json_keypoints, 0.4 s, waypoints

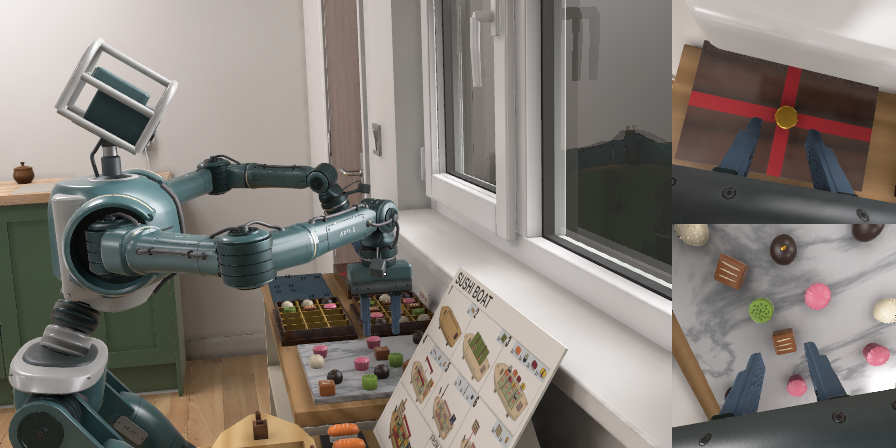R 516 -261 70, 0 0 -100, -100 -3 0, 42. L 576 332 89, 42 1 -91, 1 -100 0, 46. Base. Camera 249 -1777 544, 12 98 -18, 99 -13 -5
{"right": {"points": [515.7, -260.7, 190.3, 546.5, -259.9, 70.3, 484.7, -261.5, 70.3]}, "left": {"points": [525.4, 331.6, 198.3, 576.1, 299.3, 89.3, 575.6, 365.4, 89.6]}, "base": [0.0, 0.0, 0.000]}

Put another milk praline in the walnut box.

{"right": {"points": [515.5, -261.0, 182.6, 546.6, -260.4, 62.7, 484.8, -262.3, 62.6]}, "left": {"points": [525.7, 331.3, 199.4, 575.8, 299.1, 90.1, 575.2, 365.2, 90.3]}, "base": [-0.2, 0.2, -0.001]}
